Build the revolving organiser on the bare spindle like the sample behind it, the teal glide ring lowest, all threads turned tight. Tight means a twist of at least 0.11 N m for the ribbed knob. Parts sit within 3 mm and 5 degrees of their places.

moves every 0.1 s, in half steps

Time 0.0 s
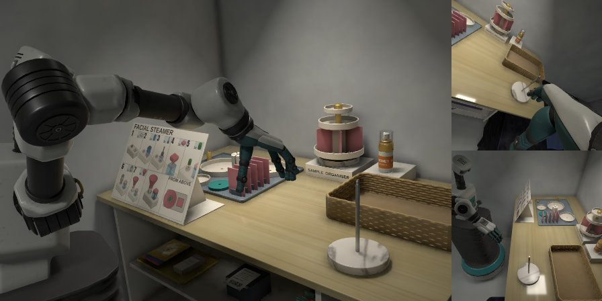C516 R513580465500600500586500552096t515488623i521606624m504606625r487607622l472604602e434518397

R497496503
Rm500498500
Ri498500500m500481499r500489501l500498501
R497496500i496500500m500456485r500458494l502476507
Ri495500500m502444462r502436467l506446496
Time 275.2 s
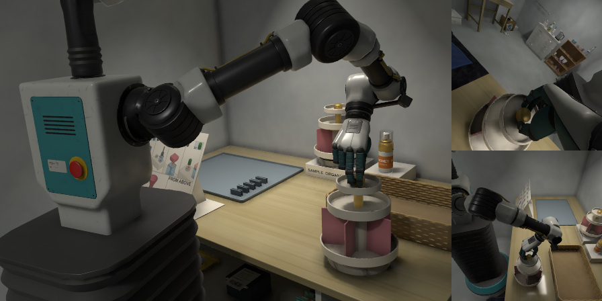C516 R571591487500600500451500413027t515525625i524567625m506566626r490540566l479539560e545503455

R497498497500516500500t500500499i500495500m500495500
R497498497500524500500t500504499i500499499m500498499r500500499l500500499
R497496500499532499500t501509498i499497499m500496498r500500497l500500497
R497496500499532499500i499499499m500498498l501500497
Rt503509499i499498500m500497499r500500497
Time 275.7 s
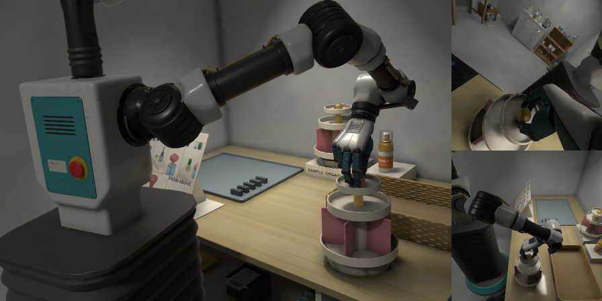C516 R571592487500600499433500426024t513527624i524565625m506565625r490540564l479539557e546506454

Rt504507499m500496499r500500497l501501497
hold
Rr500500497
R497496497501502499500t505510498i499496499m500495498r500501497l500500498
R499496499501508499500t505518495i499492498m499491497l500501498
R497496500500514500500t506526491i499488496m499488495
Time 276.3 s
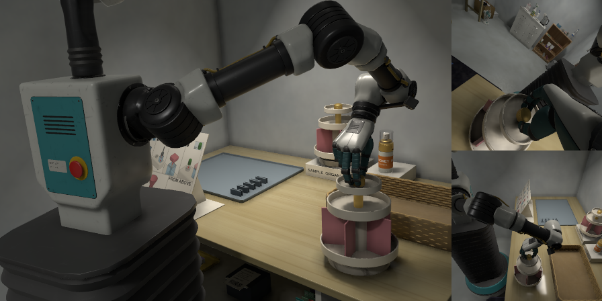C516 R571592487501600500431500428023t513527624i523565625m506565625r490541559l479540553e546506452

R496498498500522500500r500501498l500501498
R496498498500528500500t507526491i498487496m499486495
R496500498500534500500
R496500498500540500500t508526491m499486494r499501499l500501499
R497502500500544500500
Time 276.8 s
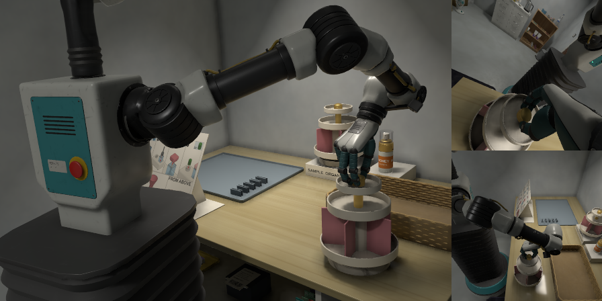C516 R571592486500600499416500446021t511528624i524562625m505565626r490542557l478541552e548508450

R497502500500544500500
R497500500501544499500t512526491i497490496r500501499
R496500501501544499500
R496500501501544499500
R496500504501542499500t516526491i497491497
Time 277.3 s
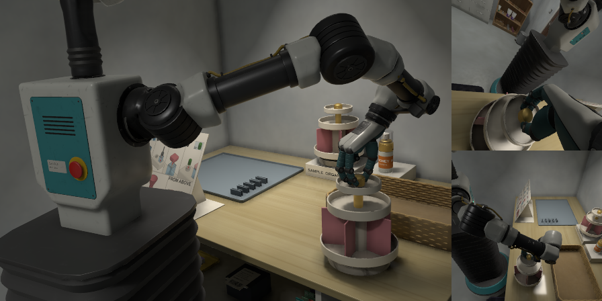C516 R571592486500600499402500478019t508529623i524560624m505565625r490543556l478542551e549512442

R496498504501530499500
hold
R498500504t518526491m500484494
hold
hold
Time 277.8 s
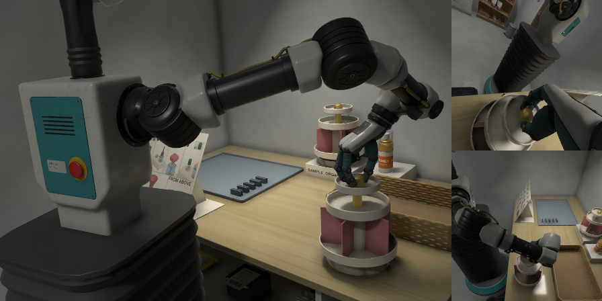C516 R570592486500600499401500490019t509530624i525560624m505566625r490543556l478542551e549514439

R498498504501490499500t510513497i498496499m500491497
R498496504500476500500t499500500i500499500m500499500
R498494504500466500500t499498500i500502500m500502500
R498490504500466500500t499496500i500504500m500504500
R497468503501474499500t501490499i500511500m500510499r500499502l500499501
